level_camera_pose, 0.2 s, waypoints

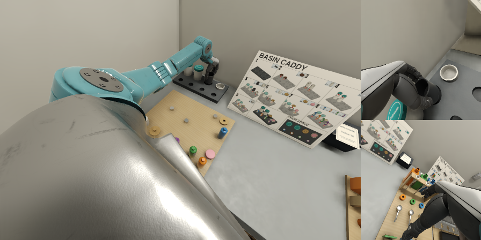R 535 337 -155, 1 100 0, 83 -1 56, 96, tips 15 -12 123, 21 106 124, 4 106 125. L 185 457 653, -1 100 0, -72 0 -69, 46, tips 15 -15 124, 22 -76 125, 4 -77 125. Base. Camera 538, 0 82 57, 100 0 0
R634584211501600500583499556096t500500500i500500500m500500500 L546614413499600500428500431046t500500500i500500500m500500500 B500500500

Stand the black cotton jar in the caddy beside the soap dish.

L547615413499600499428499431031t501478496i499514497m500508498
